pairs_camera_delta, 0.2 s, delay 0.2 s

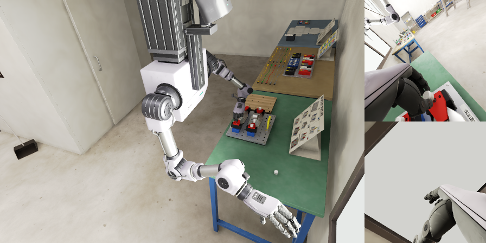R 327 347 718, 46 88 14, 62 -20 -76, 96, tips 15 -12 123, 26 105 124, 5 106 125, -16 106 122, -40 102 103. L 426 -21 1657, 13 80 59, 49 -57 66, 15, tips 14 -29 124, 22 -60 125, 5 -58 125, -12 -43 56, -28 -40 51. Base. Camera 1152, -13 -79 -60

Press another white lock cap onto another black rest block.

R: position x=+0 y=+0 z=+0 | L: position x=+1 y=+2 z=+4 rotation rx=+0.4 ry=+0.1 rz=+0.0 grip=-15 thumb thumb_x=+4 thumb_y=-26 thumb_z=-10 index index_x=-1 index_y=+15 index_z=-6 middle middle_x=+0 middle_y=+12 middle_z=-6 ring ring_x=+0 ring_y=+0 ring_z=+0 little little_x=+0 little_y=-1 little_z=+0 | base forward=+0 left=+0 turn_left=+0.0
